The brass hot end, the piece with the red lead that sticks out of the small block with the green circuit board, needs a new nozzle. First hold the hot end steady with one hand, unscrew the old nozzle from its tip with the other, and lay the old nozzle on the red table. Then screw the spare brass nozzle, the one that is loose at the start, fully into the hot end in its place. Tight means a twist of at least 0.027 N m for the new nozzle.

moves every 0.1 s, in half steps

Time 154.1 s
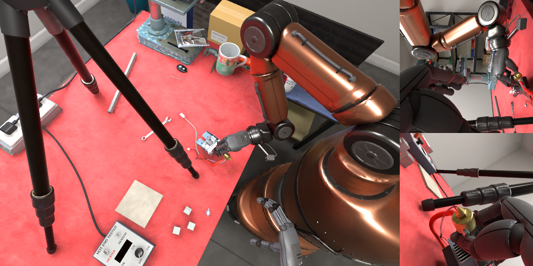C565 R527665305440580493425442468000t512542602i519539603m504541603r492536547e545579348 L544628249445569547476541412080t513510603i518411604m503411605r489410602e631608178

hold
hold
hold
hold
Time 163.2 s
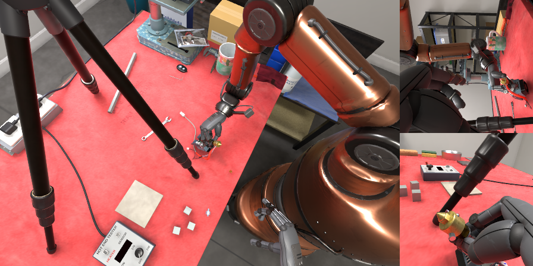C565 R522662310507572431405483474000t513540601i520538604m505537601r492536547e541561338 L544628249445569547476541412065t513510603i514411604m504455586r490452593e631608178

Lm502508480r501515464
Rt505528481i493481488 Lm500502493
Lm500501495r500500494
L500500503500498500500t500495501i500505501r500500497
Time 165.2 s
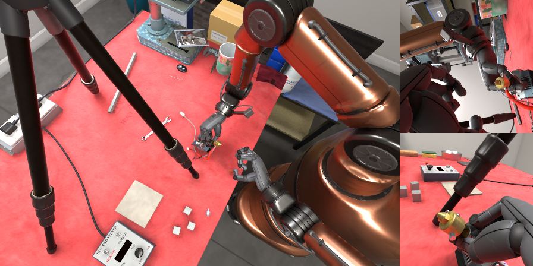C565 R522662310507571430405484474000t513540602i520538604m504537602r492536547e541561338 L534642291422551535483536408019t514483590i514439591m505464562r492466555e602578206

L484512545460558508500
R502502501t507529481 L488514543460552503500
L490510537461546499500
L490508535464540499500
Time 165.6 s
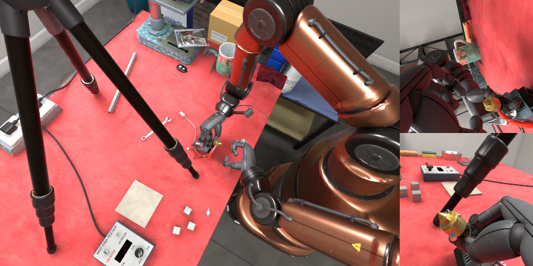C565 R522662310507571430405484474000t513540602i520538604m504537602r492536547e541561338 L531645301436561547446508416019t514483590i514438591m505464562r492466555e596566233

L489512529476524500500
L486516519491508499500
L487516511498502499500
L490514507
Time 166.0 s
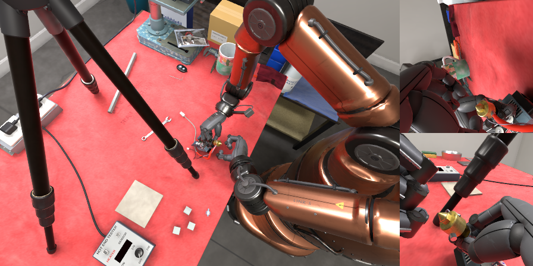C565 R522662310507571430405484474000t513540602i520538604m504537602r492536547e541561338 L529648305442567547437499423019t514483590i514438591m505464562r492466555e594570245

L494508505
Ri490477484 L498502503
hold
hold
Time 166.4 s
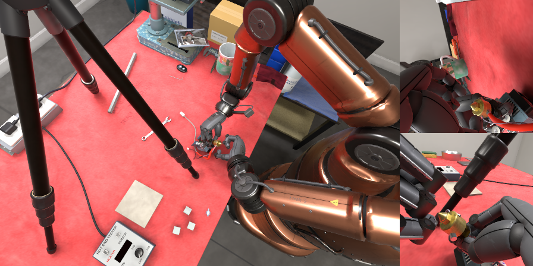C565 R522662310507571430405484474000t513540602i520538604m504537602r492536547e541561338 L528650306442567547437499423019t514483590i514438591m505464562r492466555e594572246

L499500509497494498500t500498500i500502500
L497502518494492498500t501495500i501504500
L495506516496494499500
Ri490477483 L493508510i500504500
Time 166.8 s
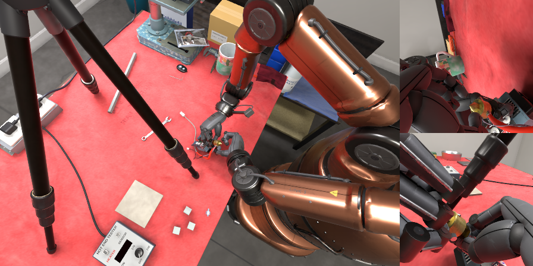C565 R522662310507571430405484474000t513540602i520538604m504537602r492536547e541561338 L527651309441569542440498420013t514479590i515442591m505464562r492466555e594571248

L495506504t500498500
hold
Ri490477484 Lt499500500i500502500
Lt501491497i502511496m500500498r500500498
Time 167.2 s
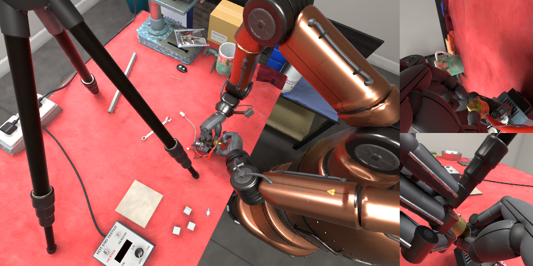C565 R522662310507571430405484474000t513540602i520537604m504537602r492536547e541561338 L526651309441569542440498420011t514477590i514444591m505464562r492466555e594573249

Lt500497500i500504500m500499500r500499500
Ri490476483 Lt500497500i500504501m500500501r500500501
Li500502502m500500501r500500501
Lt500499501i500504501
Lt500498500i500505500
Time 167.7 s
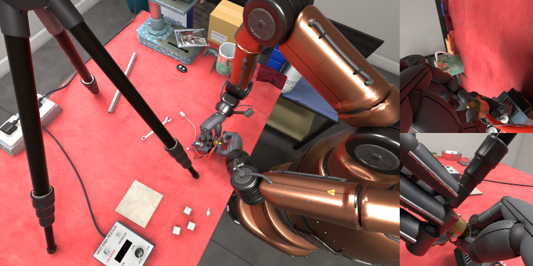C565 R522662310507571430405484474000t513540602i520538604m504537602r492536547e541561338 L526651309441569542440498420003t514473590i515451592m505464562r492466556e594573249

Ri490476482 Lt500496500i500505500
Lt500496500i500501500
Lt500498499i500503498
Ri490477483m499489492 L499500502501498498500t501496498i501505497m500500498r500500498
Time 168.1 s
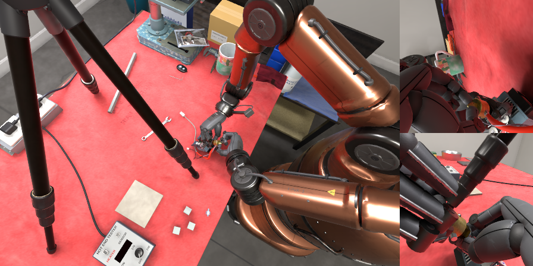C565 R522662310507571430405484474000t513540602i519537603m504537602r492536547e541561338 L526651309441569542440498420000t514471591i515453592m505464562r492466556e594572249

L499500502515482489500i501506497m500500497
Rt508529480 L497500500531464478500t501495498i501507497r500500497
L498500499545448469500t501494497m500500497
Rr500501500 L498500499555434461500t501493497i501507496m500500497r500500498
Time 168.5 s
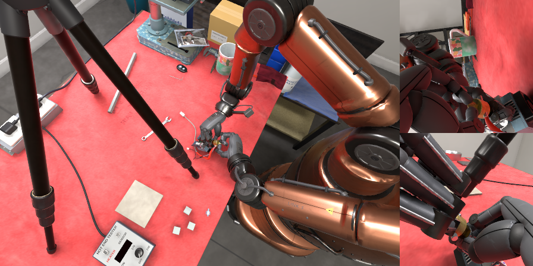C565 R521662310507571430405484474000t513540602i519537603m504537602r492536547e541561338 L526651309441569542457518411001t514472591i515453592m505463560r492466553e593575240

L498502499559430456500t502492496i502508495r500500498
L498502499559432456500e516588400
L502500501554438463500t502490495i502509495m500500498r500499498
L502500501549444466500
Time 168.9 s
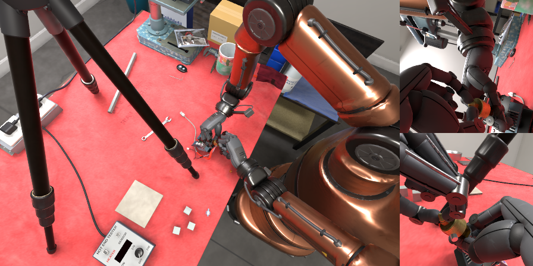C565 R522662310507571430405484474000t513540602i519537603m504537602r492537547e541561339 L526651308441569542515561422001t515472591i517454592m505463557r492466551e596591221

L502500501548444465500t501489494i500510494m500500498r500499498
L502500501553438462500
L501504498559428456500t502487493i499511493m500499498r500499498e490510537
L501504498560426455500e483486557
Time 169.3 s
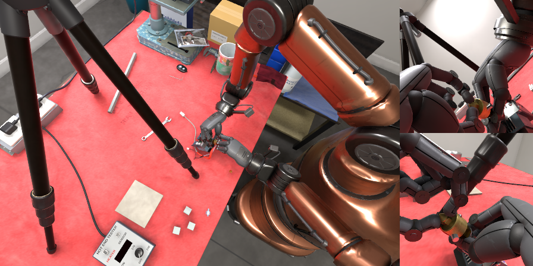C565 R522662310507571430405484474000t513540602i519537603m504537602r492537547e541561339 L526651308442569543561572468001t514472591i518454592m505463555r492465549e596597222

L503504500559426456500e482472569
L502504501559426456500e485472575
L502502501559426456500e489472573
L502502501559426456500e493472567
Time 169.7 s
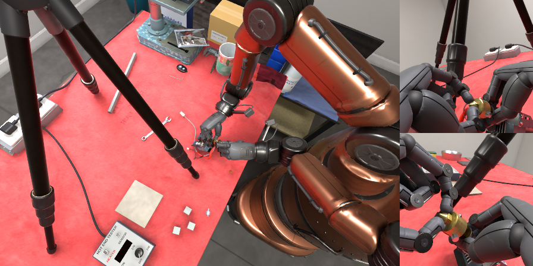C565 R522662310507571430405484474000t513540602i519537603m504537602r492537547e541561338 L526652308442569543580539545001t515472591i517454592m505462553r492464548e593592236

L503502502560424455500e498472558
L502500504562424456500e499482549
L502500504561426458500e500490537
L500498503559426456500e499488532
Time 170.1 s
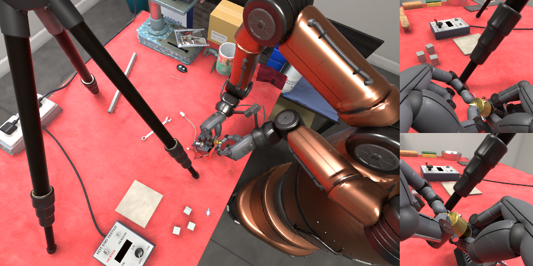C565 R522662310507571430405484474000t513540602i519537603m504537602r492537547e541561339 L527652308442569543545484588001t516472591i517454592m505462553r492464548e593588246

L499496504559426456500e501492526
L499496504561426458500e500502517
L498496503562426456500e500500510
L498496503560426455500
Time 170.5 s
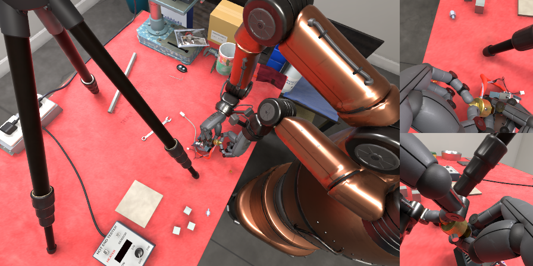C565 R522662310507571430405484474000t513540602i519537603m504537602r492537547e541561339 L527652309441569543491442581001t516471591i517454592m505462553r492464548e593587249

L498496503560426455500e499510502
L497496500560426455500
L497496500557430460500e499514482
Ri490477484 L497498500546442467500
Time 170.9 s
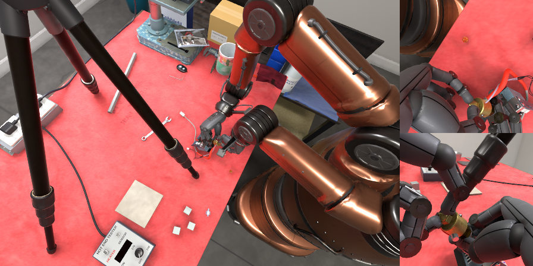C565 R522662310507571430405484474000t513540602i519537603m504537602r492537547e541561338 L527652309441569543432429521001t516471591i517454592m505462553r492464548e593590247

L497498500532458476500e499510484
L498498499517480487500
Rm499489492
hold
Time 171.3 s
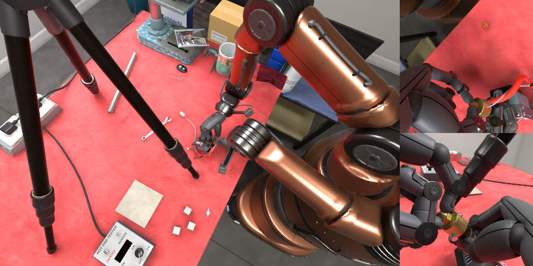C565 R521662310507571430405484474000t513540602i520537604m504536602r492537547e541561338 L527651309441569543423437496001t516471591i517454592m505462553r492464548e593592244

Rt509529480
Lt501492496i500508496r500500499
Lt500498499i500502499r500500499
Lt500502500i500498500r500500501
Lt500504500i500496500r500500501
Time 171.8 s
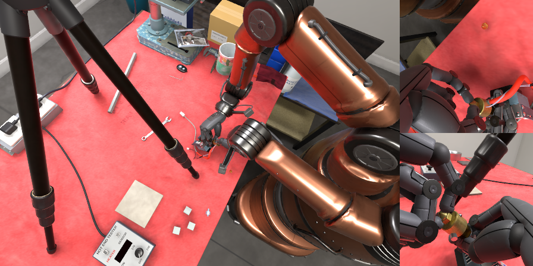C565 R522662310507571430405484474000t513540602i519537604m504536601r492537547e541561338 L527651309441569543423436496001t516471591i518454592m505462553r492464547e593592244

Lt500506500i500493500m500500501
Lt499503500i498493500m500501504r500501504
Lm500500505
Li498499500m500500505r500501505
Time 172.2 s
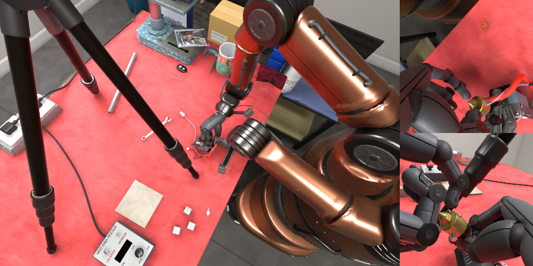C565 R522662310507571430405484474000t513540602i519537604m504536601r492537547e541561338 L527651309441569543423436496008t516476591i516446592m505463557r492465551e593592244

Lt499499500m500500505r500501504
Li499501500e499510502
L502500501r500501502e503524500
Lm500500501e502526501
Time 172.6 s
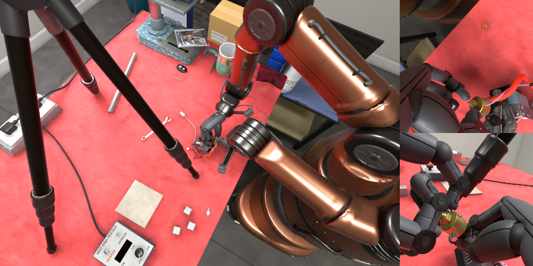C565 R522662310507571430405484474000t513540602i519537604m504536601r492537547e541561338 L527651309441569543423436497007t515475591i515446592m505463561r492466555e593594244

L500500500m500500501r500500501e502520501
L498500499489512509500e501506508
Rm499490493 L500500497474528518500
L503500500460546528500
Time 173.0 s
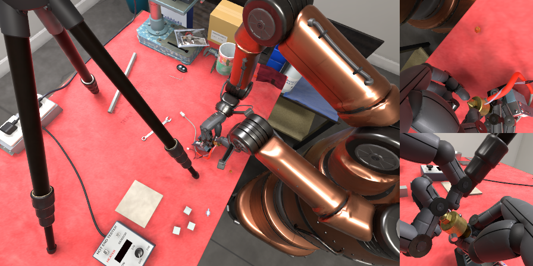C565 R522662310507571430405484474000t513541601i519537604m504533599r492537547e541561339 L527652309441569542428432510007t515475591i515446592m505463562r492466555e593595246

Ri490476482m499495497 L503502500449560537500
Rt509529480 L501500498443566540500
Ri490477483m500497498 L501500496442568542500
Rt511529480i491478484m499494496 L501500496442570542500
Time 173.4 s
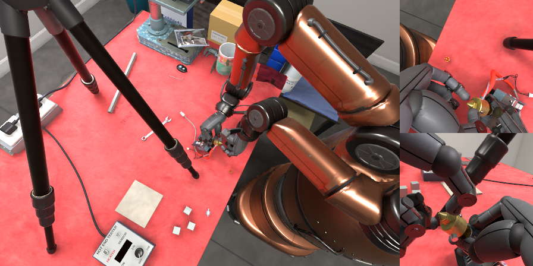C565 R522662310507571430405484474000t512541601i519536603m504532599r492537547e541561339 L527652309441569542461430560007t515475591i515446592m505463562r492466556e593588249

L500500497443568540500
Rm499494495 L500500497442568542500e500488497
Re502500501 L500500497442566542500e499518482
Rm499494496e503500502 L500500497442568542500e499522477
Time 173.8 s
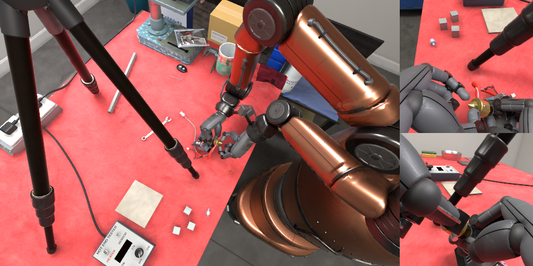C565 R522662310507571430405484474000t513541601i519536603m504532599r492537547e541561339 L527652308441569542528468591007t515475591i515446592m505463562r492466556e593586248

L498498499442568542500e497500480
L497498500444568543500
L497498500445568542500e500482483
L498498499443568540500
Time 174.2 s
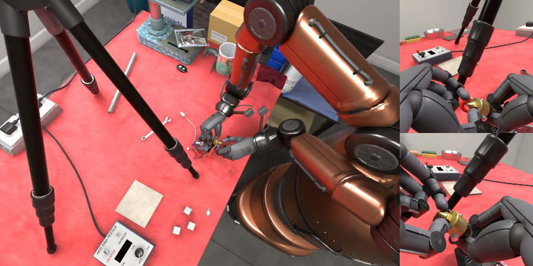C565 R522662310507571430405484474000t513541601i519536603m504532599r492537547e542561339 L526652308441569542573522565007t515475591i515446592m505463562r492466556e593585245

Rm499494495 L497498498445566542500
L497496500444568543500
L499496502442568542500
L499496502442570542500
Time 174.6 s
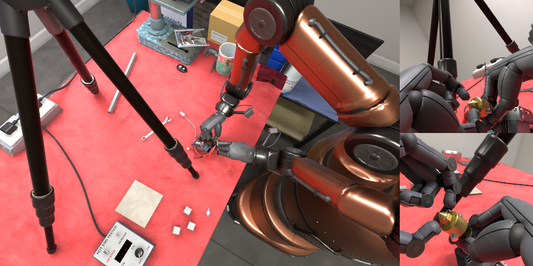C565 R522662310507571430405484474000t513541601i519536603m504531599r492537547e542561339 L526651308441569542577563505007t515475591i515446592m505463562r492466556e593579244

L499498502443568540500
L499498502443568540500
L499496502446568540500
L499498502452558535500
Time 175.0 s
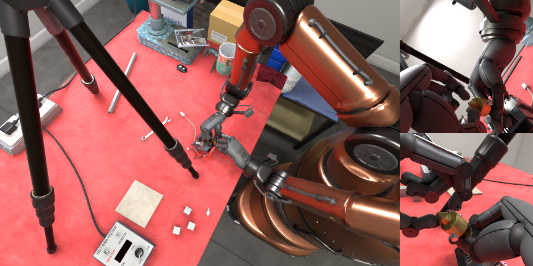C565 R522662310507571430405484474000t513541601i519536603m504531599r492537547e542561339 L526651308441569542541571442007t515475591i515446592m505463562r492466556e593574244

L502500501463546527500
L503498502478526516500
Rt511528481 L502498501492510504500
Ri490478484
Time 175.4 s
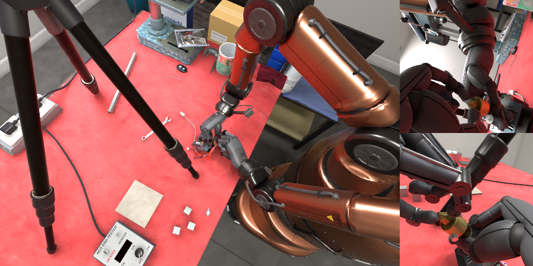C565 R522662310507571430405484474000t512541601i519536603m504531599r492537547e542561339 L526651308441569542517562423007t515475591i515446592m505463562r492466556e594573246

hold
Rm499494495
Rm499493495
hold
L500498503
hold
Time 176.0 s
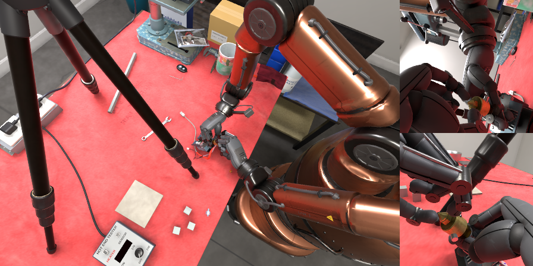C565 R522662310507571430405484474000t513541601i519536603m504531599r492537547e542561339 L526651308441569542518562423007t515475591i515446592m505463562r492466556e594573246

L502498501
Rm499493494
hold
L500498500498502503500
L500498503493508510500
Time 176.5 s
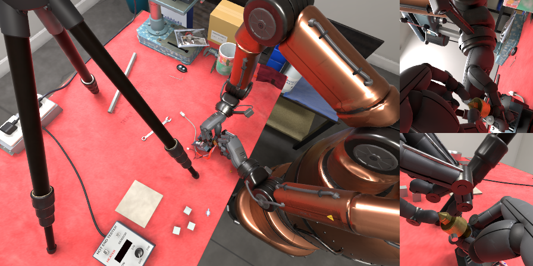C565 R522662310507571430405484474000t513541601i519536603m504531598r492537547e542561339 L526651309441569542517562423007t515475591i515446592m505463562r492466556e594573246

L499498504490510510500
L500500503494506505500
L500498500
Rt512528481
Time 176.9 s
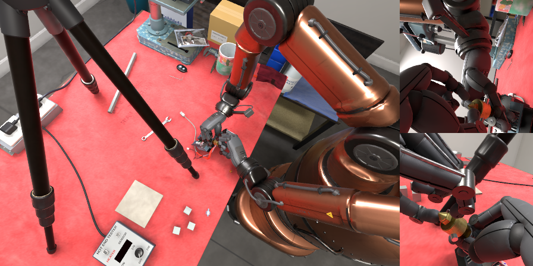C565 R522662310507571430405484474000t513541601i519536603m504531598r492537547e542561339 L526651309440568542510558419007t515475591i515446592m505463562r492466556e594572247

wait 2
Lt500497500i500504500
Lt500496500i501506500
hold
Lt500502500i501506500
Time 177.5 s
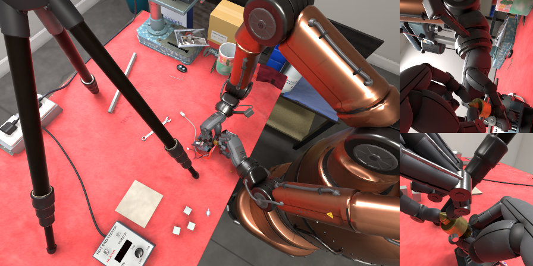C565 R522662310507571430405484474000t513541601i519536603m504531598r492537547e542561339 L526651309440568542510558419002t515472591i516451592m505463562r492466556e594572247

Rm499493494 Li501506499
Li500505499
Lt500496498i500503498
Lt500494498i500502498m500500498r500500498
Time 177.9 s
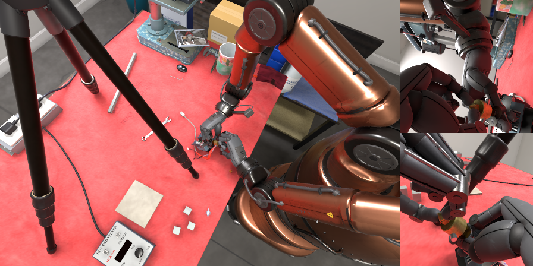C565 R522662310507571430405484474000t513541601i519536603m504531598r492537547e542561339 L526650309440568542510558419002t515475591i516456592m505463562r492466556e594572247

L501500498501500498500t500493498i500503498m500500497
L501500498511488491500i501504498r500500497
L500500500525472483500m500500498
L500500500540454472500i501505497m500500498
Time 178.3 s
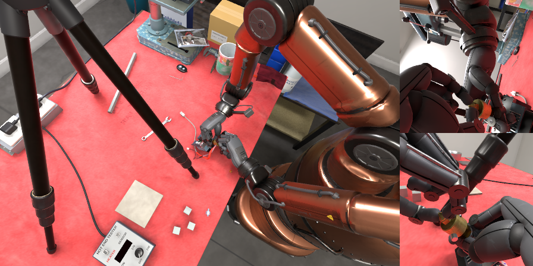C565 R522662310507571430405484474000t513541601i519536603m504531598r492537547e542561339 L526650309440568542522564427001t514473591i516455592m505463559r492466553e594573246

L500500500551440463500t501494497i501506496r500499498
L501502498558432461500t501493497i501507496m500500498
L503502500559432459500t502492497m500500498
L503502500559432459500t502491496i502508495r500500498
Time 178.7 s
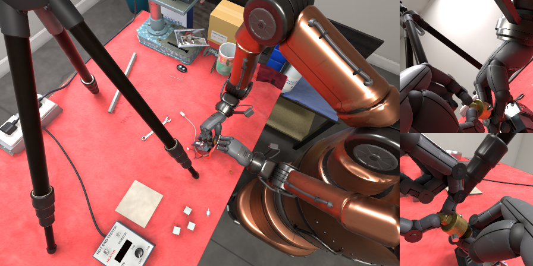C565 R522662310507571430405484474000t513541601i519536603m504531598r492537547e542561339 L526651309440568542566572479001t514473591i516455592m506463557r492465551e593578242

L503502500558432458500
L503502502558432458500t502490495i502509494m500500498r500499498
L503500502559432459500
L503500502559432459500t501489495i500511494r500499499
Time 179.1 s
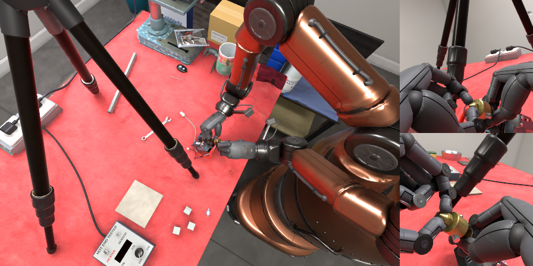C565 R522662310507571430405484474000t513541601i519536603m504531598r492537547e542561339 L526651308440568542579542545001t514472591i516455592m506463555r492465549e593585242

L500500503559432459500t502488494i503511493m500499499
L502500504559432459500e500510527
L502500504561432458500
L501498506561432458500t502487493m500500499r500500499e501500523
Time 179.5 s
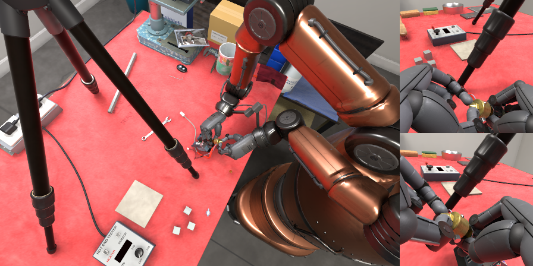C565 R522662310507571430405484474000t513541601i519536603m504531598r492537547e542561339 L527651308440568542555496584001t514472591i516455592m506462554r492464548e593589246

Rt513527481m499492493 L500500503558432458500e501486526
L500498503558432458500e500486520
Rm499492494 L499498504559432459500e500496510
L499498504558432458500
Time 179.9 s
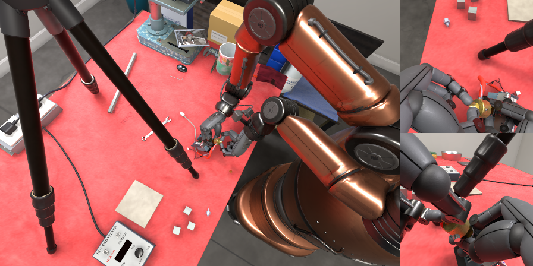C565 R522662310507571430405484474000t513542601i519536603m504531598r492537547e542561339 L527652309440568542492442581001t515472591i516455592m506462553r492464547e593587249

L499496504558432458500e500510500
L498496503559432459500e500506490
L496496502558434461500e499508484
Rm499492493 L497498500550444465500
